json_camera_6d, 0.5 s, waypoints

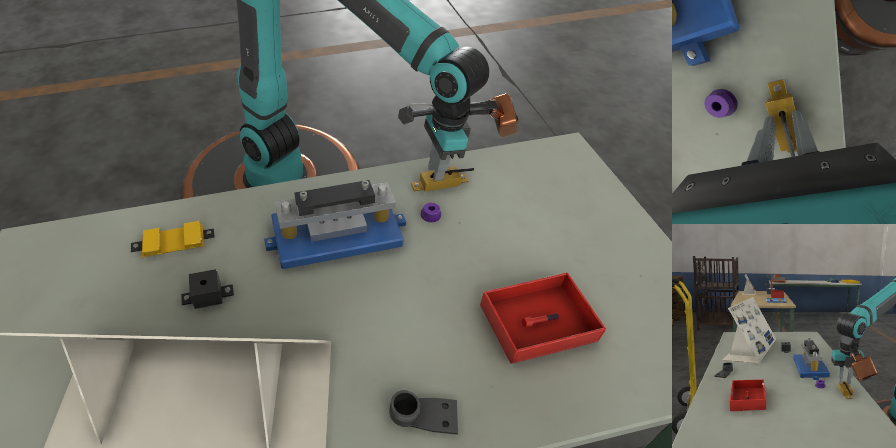R 212 -115 1140, -5 69 72, -20 -72 67, 24. Base. Camera 810, -3 -67 -74
{"arm": {"position": [0.212, -0.115, 1.140], "rotation": [-0.978, 0.110, -0.175, -0.200, -0.718, 0.667], "gripper": 0.024}, "base": [0.000, 0.000, 0.000]}

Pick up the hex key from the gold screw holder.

{"arm": {"position": [0.212, -0.113, 1.142], "rotation": [-0.978, 0.111, -0.176, -0.202, -0.718, 0.666], "gripper": 0.003}, "base": [0.000, 0.000, 0.000]}
